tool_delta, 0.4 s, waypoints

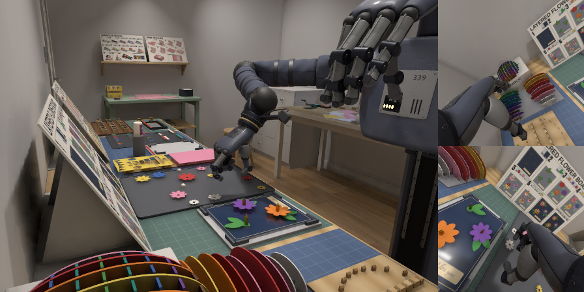R 38 287 731, 0 100 0, -85 0 -52, 34, tips 15 13 109, 15 81 111, 6 44 74, -10 40 66, -21 39 60. L 178 30 369, 0 100 0, 88 0 48, 96, tips 15 12 123, 21 -106 124, 4 -106 125, -13 -107 122, -28 -104 102. Base. Camera 345, 0 26 96, 100 -2 0

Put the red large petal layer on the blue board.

R354533504500500535501t500500500i500500500m500500500r500500500l500500500 L500500500 B500500500
